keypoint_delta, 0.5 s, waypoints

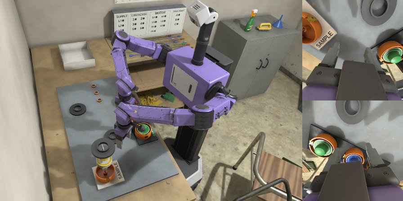R -61 950 894, 0 100 -1, -90 1 45, 68. L -50 963 718, 0 100 0, 44 0 90, 68. Base. Camera 1078, 6 68 73, 100 -9 0

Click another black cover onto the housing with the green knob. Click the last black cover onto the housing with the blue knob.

R320517571499500501499499501 L437547593498500499498500500 B500500500
